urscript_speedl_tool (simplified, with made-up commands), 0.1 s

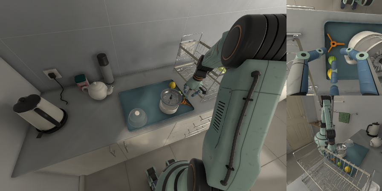R 314 572 476, -4 100 -1, -99 -4 15, 41, tips 0 -31 147, 23 13 146, -24 13 147. Base. Camera 675, 0 77 63, 100 0 0

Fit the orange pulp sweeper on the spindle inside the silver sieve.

speedl(in_tool([-0.005, -0.005, 0.095, 0.00, 0.01, -0.13]), a=5)
rq_move(206)
set_thumb([0.000, 0.000, 0.000])
set_index([0.000, 0.000, 0.000])
set_middle([0.000, 0.000, 0.000])
set_base([0.000, 0.000, 0.00])
